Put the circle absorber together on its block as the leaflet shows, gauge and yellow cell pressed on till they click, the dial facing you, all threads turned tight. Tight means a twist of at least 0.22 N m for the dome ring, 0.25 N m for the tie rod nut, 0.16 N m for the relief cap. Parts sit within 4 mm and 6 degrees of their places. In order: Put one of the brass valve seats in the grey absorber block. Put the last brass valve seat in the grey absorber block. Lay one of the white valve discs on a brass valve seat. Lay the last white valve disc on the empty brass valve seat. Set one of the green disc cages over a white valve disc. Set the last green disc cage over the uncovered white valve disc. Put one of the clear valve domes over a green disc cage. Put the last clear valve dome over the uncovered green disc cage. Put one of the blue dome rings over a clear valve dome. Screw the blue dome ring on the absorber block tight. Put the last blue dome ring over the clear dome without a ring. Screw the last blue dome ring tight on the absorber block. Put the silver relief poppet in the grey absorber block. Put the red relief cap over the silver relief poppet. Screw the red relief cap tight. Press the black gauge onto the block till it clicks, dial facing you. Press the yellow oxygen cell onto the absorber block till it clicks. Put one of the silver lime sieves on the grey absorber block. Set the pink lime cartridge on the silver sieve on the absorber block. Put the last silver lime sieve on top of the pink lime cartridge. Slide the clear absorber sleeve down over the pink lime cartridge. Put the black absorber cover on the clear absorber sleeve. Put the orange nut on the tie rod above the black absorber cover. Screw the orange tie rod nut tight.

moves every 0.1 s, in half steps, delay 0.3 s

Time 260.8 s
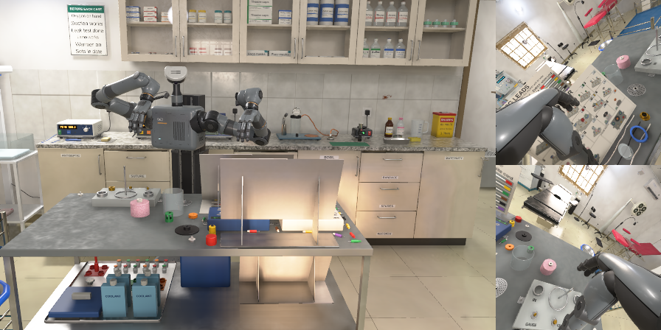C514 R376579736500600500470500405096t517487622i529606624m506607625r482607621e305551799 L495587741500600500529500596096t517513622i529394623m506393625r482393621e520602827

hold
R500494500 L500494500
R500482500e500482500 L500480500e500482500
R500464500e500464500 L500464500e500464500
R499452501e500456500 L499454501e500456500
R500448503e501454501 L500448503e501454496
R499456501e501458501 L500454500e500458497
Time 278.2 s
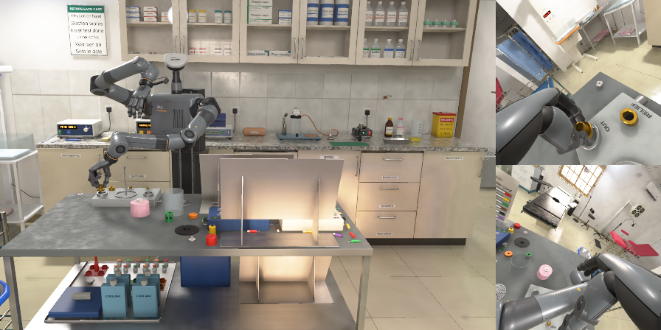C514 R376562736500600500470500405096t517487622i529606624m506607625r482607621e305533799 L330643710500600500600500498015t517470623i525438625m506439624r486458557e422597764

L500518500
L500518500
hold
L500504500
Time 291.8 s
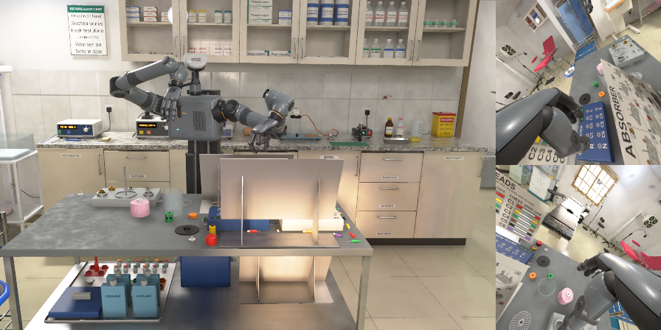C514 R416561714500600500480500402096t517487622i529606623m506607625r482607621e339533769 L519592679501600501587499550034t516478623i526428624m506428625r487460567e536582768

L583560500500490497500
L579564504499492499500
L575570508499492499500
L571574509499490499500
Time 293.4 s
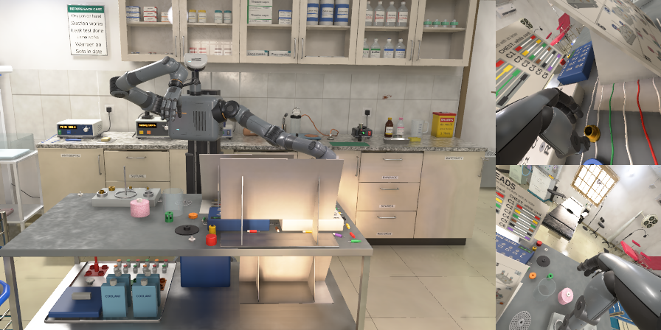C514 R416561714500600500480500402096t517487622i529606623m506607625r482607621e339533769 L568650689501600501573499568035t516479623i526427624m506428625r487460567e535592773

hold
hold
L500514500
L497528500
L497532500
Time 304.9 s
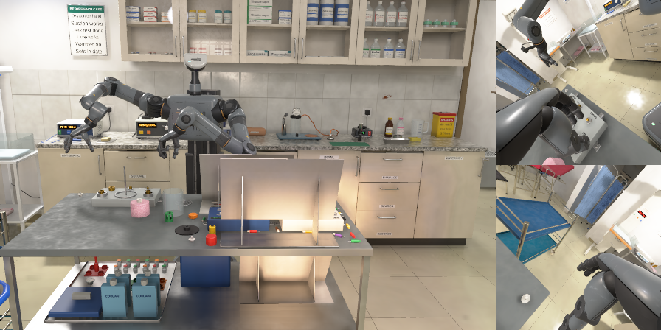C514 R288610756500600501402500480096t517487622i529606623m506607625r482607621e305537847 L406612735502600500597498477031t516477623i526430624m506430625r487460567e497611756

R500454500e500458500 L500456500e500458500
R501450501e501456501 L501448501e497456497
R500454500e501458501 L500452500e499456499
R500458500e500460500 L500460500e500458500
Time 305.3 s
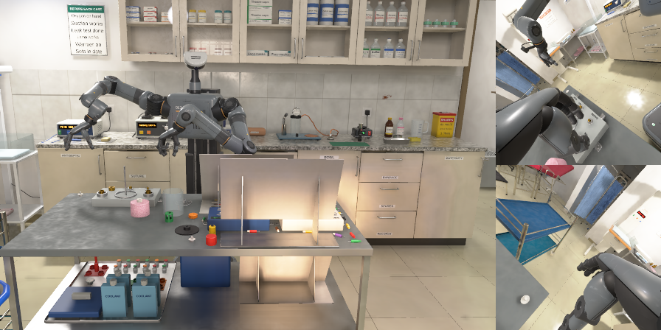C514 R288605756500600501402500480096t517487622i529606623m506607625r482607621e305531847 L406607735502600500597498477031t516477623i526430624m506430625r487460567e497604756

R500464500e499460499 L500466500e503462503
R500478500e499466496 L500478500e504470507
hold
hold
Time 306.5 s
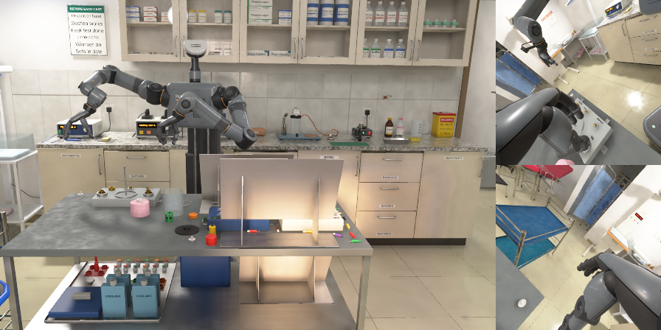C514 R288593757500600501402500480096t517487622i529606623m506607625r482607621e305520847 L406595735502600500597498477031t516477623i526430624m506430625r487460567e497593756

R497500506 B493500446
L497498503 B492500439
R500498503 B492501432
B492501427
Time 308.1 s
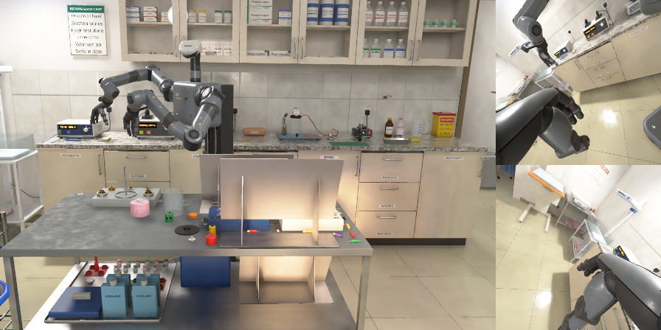C514 R274593879501600500413501549096t517487622i529606623m506607625r482607621e345520937 L349594786501600498559498419031t516477623i526430624m506430625r487460567e431593743

hold
hold
hold
L500500500
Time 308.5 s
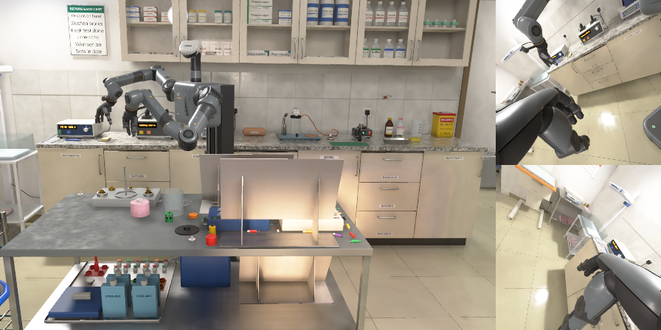C514 R276593888501600500415500553096t517487622i529606623m506607625r482607621e350520942 L346594791501600498554498416031t516477623i526430624m506430625r487460567e427593743

hold
hold
hold
B502500498
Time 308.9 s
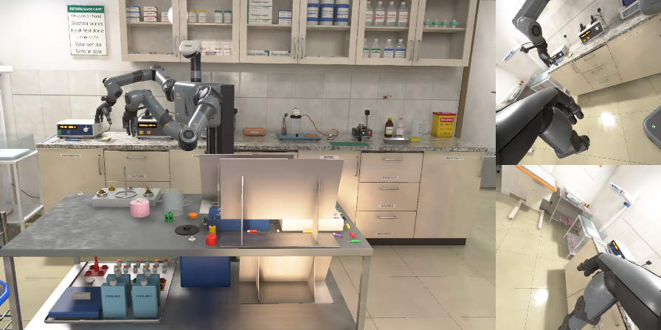C514 R276593887501600501415500553096t517487622i529606623m506607625r482607621e350520941 L346594790501600498555498416031t516477623i526430624m506430625r487460567e427593743

B508500492
B517500483
B527499472
R493504498 B536499463
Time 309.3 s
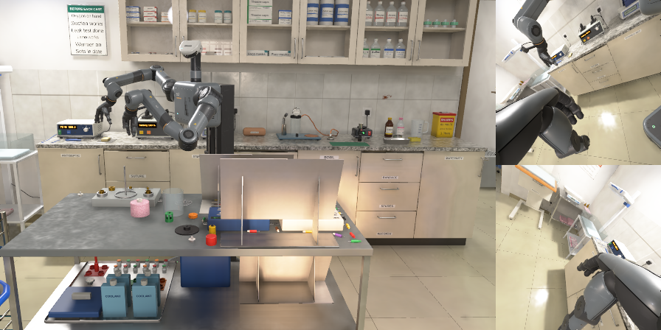C514 R276592887501600500416500554096t517487622i529606623m506607625r482607621e349520941 L346594790501600498554498416031t516477623i526430624m506430625r487460567e425593743

B545498456
L493502501 B552498451
R496502501 B557497446
B561497442
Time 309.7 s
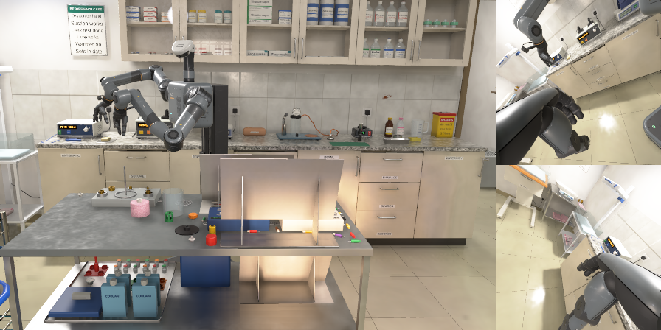C514 R267593896501600500422500562096t517487622i529606623m506607625r482607621e346520941 L327594791501600498545498411031t516477623i526430624m506430625r487460567e401593736

B563496439
B566496437
R500502503 B566496438
B565496440
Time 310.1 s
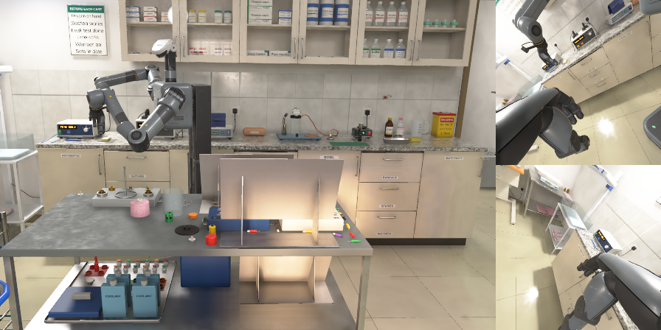C514 R255593911501600500434500575096t517487622i529606623m506607625r482607621e341520942 L294594798501600498528498404031t516477623i526430624m506430625r487460567e358593731

B562496442
B557497447
L504498501 B551497453
B544498459
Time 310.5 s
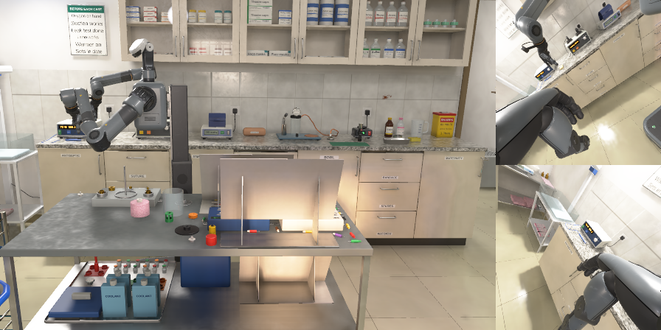C514 R244593930501600500449500586096t517487622i529606623m506607625r482607621e335520944 L261595812501600498510498400031t516477623i526430624m506430625r487460567e312593733

R504496499 B537498466
B528499476
B519499484
R503498497 L504498496 B508499493
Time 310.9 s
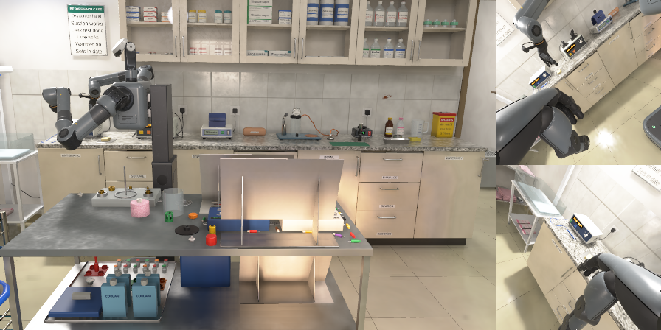C514 R239593944501600500460501592096t517487622i529606623m506607625r482607621e332520946 L242595824501600498497498400031t516477623i526430624m506430625r487460567e286593739

hold
hold
hold
hold
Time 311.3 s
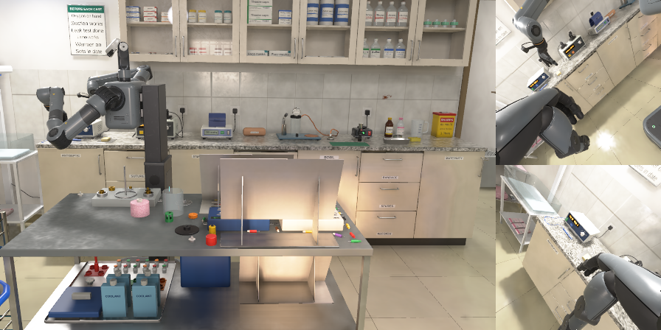C514 R237593948501600500464501593096t517487622i529606623m506607625r482607621e329520947 L235595828500600498493498400031t516477623i526430624m506430625r487460567e273593742

hold
hold
hold
L504498499
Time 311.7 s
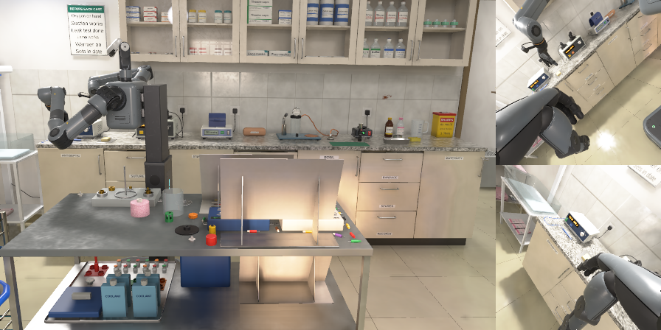C514 R238593948501600500464500593096t517487622i529606623m506607625r482607621e330520947 L236594828500600498493498400031t516477623i526430624m506430625r487460567e273593742

hold
B500500500
B496500501
B485500503
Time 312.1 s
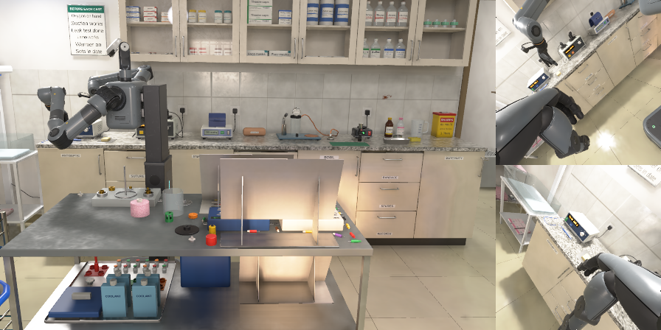C514 R238593948501600500464500593096t517487622i529606623m506607625r482607621e330520947 L236594828500600498493498400031t516477623i526430624m506430625r487460567e273593742

B472500504
B461500502
B451500502
B443500504
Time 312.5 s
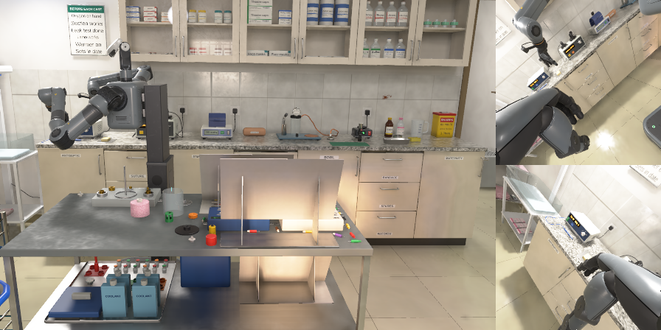C514 R240594946502600500462501593096t517487622i529606623m506607625r482607621e334520947 L241595826501600498495498400031t516477623i526430624m506430625r487460567e281593741

B439500507
B439500508
B441500509
B446500508
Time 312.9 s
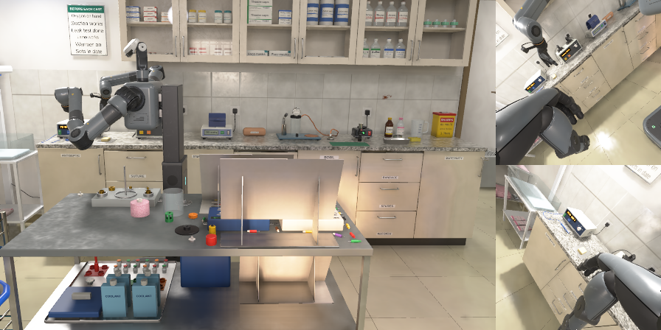C514 R264593944501600500461500592096t517487622i529606623m506607625r482607621e356520946 L267594824500600498497498400031t516477623i526430624m506430625r487460567e306593740

B453500507
B464501505
B476501503
B489501503
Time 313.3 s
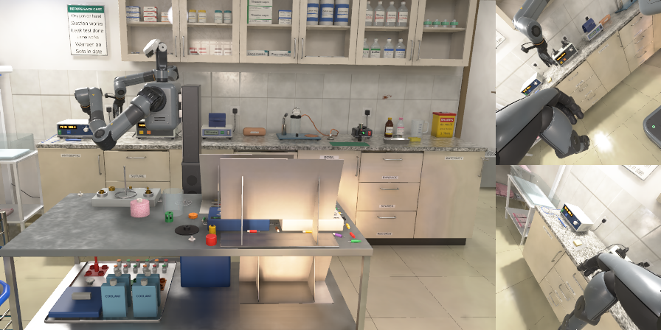C514 R285592941501600500458500591096t517487622i529606623m506607625r482607621e376520946 L291594821500600498500498400031t516477623i526430624m506430625r487460567e332593738

hold
hold
hold
hold
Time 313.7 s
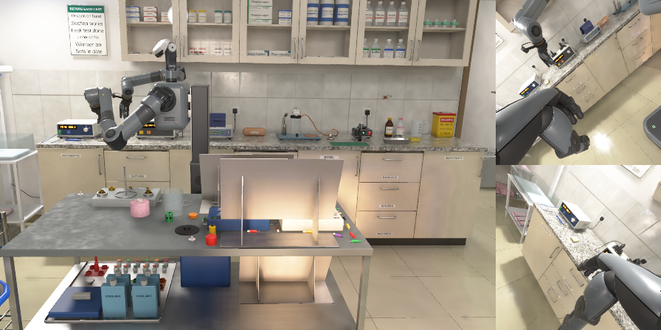C514 R292593941501600500458500591096t517487622i529606623m506607625r482607621e383520946 L298594822500600498500498400031t516477623i526430624m506430625r487460567e339593738

hold
hold
hold
hold
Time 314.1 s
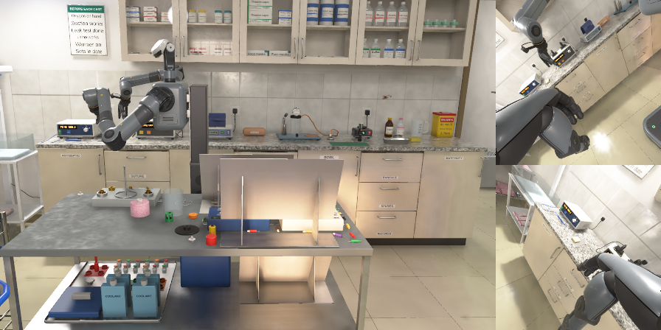C514 R291593941501600500458500591096t517487622i529606623m506607625r482607621e382520946 L297594821500600498500498400031t516477623i526430624m506430625r487460567e339593738

hold
B500500500
Lt500502501i500497501m500502499
Lt500512502i501486502m500514490
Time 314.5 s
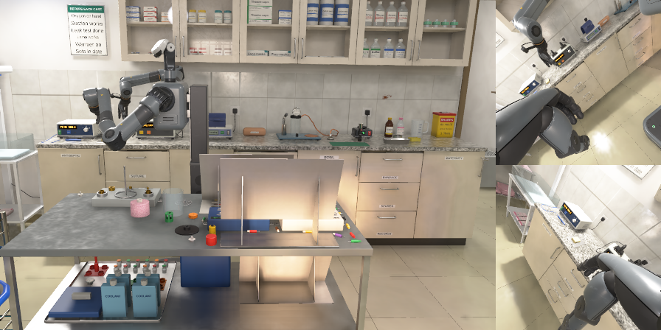C514 R290593941501600500458500591096t517487622i529606623m506607625r482607621e382520946 L297595821500600498500498400031t516477623i526430624m506430625r487460567e339593738

Lt500524501i502474501m500524473
Lt501529499i503472499m500523462
Lt501524497i502479497m500512466
Lm500504480
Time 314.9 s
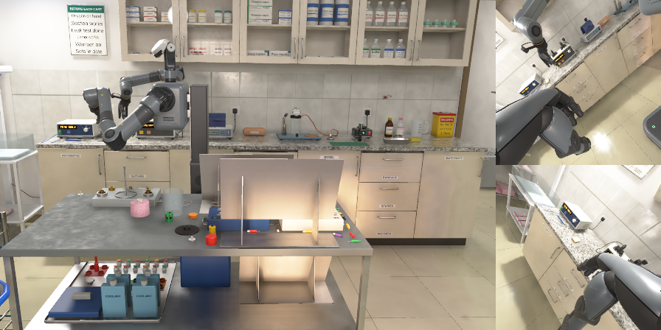C514 R290593941501600500458500591096t517487622i529606623m506607625r482607621e382520946 L297594821500600498500498400042t516489625i527415627m506445613r487460567e339593738

Lt500506498m500501491
Lm500500495
Lm500499496
Lm500499498e495482483
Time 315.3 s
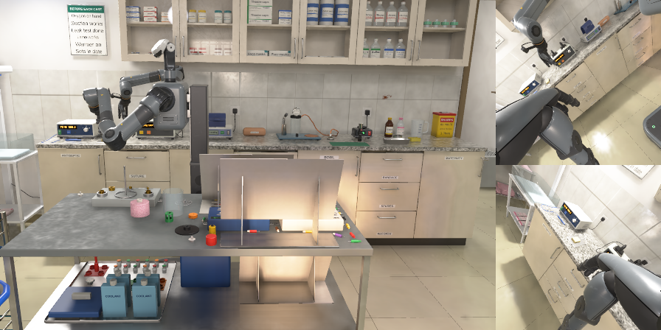C514 R290593941501600500458500591096t517487622i529606623m506607625r482607621e382520946 L297594821500600498500498400069t517512622i529395624m506457579r487460567e339593738

Le488460462
Le486446455
L503500500e488442456
Le491442462
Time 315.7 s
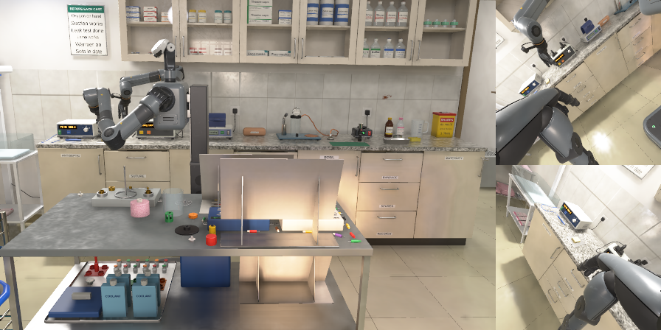C514 R290593941501600500458500591096t517487622i529606623m506607625r482607621e382520946 L297594821500600498500498400071t517513622i529395624m506456575r487460567e338589734

Le493460476
hold
hold
hold
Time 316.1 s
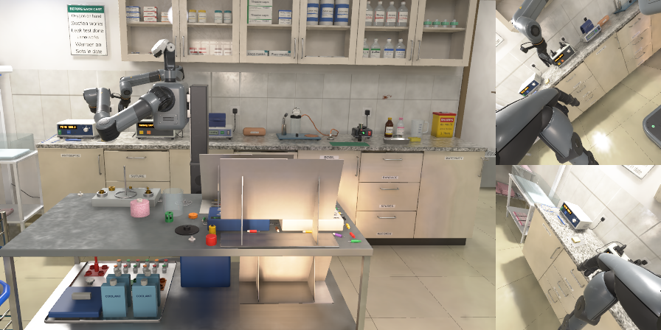C514 R290593941501600500458500591096t517487622i529606623m506607625r482607621e382520946 L297594821500600498500498400071t517513622i529395624m506456575r487460567e336579727

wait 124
R500506500 L500506500
R500518500e500518500 L500518500e500516500
R500530500e501534499 L500532500e499532501
R500540500e500542500 L499542499e499542501
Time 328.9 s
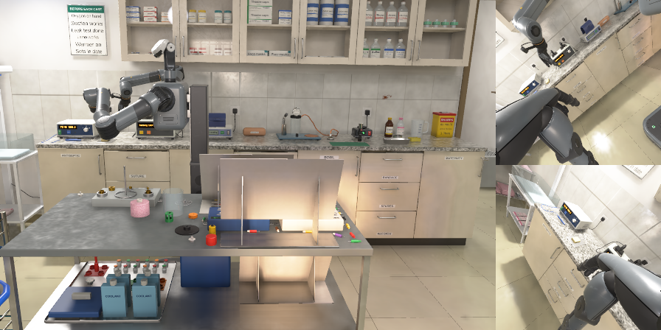C514 R290593941501600500458500591096t517487622i529606623m506607625r482607621e382520946 L297594821500600498500498400071t517513622i529395624m506456575r487460567e336578726

R500550500e497542500 L499548499e503544500
R499550499e497542500 L500548500e503544500
R500546500e499542501 L501546501e500542500
R500540500e500542500 L500542500e500542500
